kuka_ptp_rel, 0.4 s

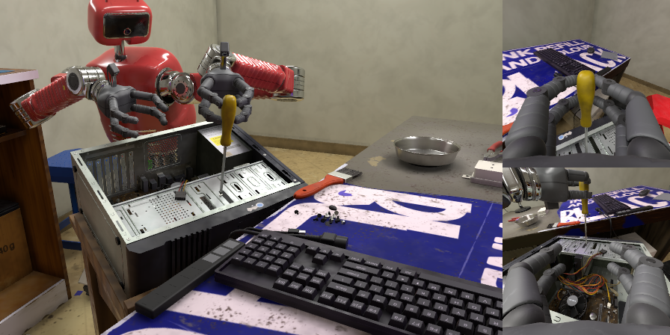R joints 108 -18 -66 67 67 -39 103, 584 411 867, 22 93 -31, 96 -27 -13, 70, tips 18 -43 146, 18 43 147, -18 43 147, -18 -43 147. L joints 34 94 8 107 -142 58 -25, 652 651 921, 81 52 -26, 55 -83 6, 20, tips 19 17 145, 18 -18 145, -18 -16 146, -18 17 145. Torso joints 99. Camera 1417 1043 1104, -86 -39 -33, -41 91 -2

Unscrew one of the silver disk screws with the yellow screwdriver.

R: PTP_REL {A1 -0.12, A2 -0.02, A3 -0.05, A4 -0.10, A5 0.06, A6 0.07, A7 -0.12}
R: GRIP(70.6)
L: PTP_REL {A1 -14.68, A2 14.23, A3 3.90, A4 -0.85, A5 -0.40, A6 6.24, A7 16.96}
L: GRIP(4.6)
L: SET_index({index_x 0.0, index_y -0.1, index_z -1.0})
L: SET_middle({middle_x 0.0, middle_y 0.1, middle_z -1.0})
L: SET_ring({ring_x 0.0, ring_y 0.2, ring_z -1.0})
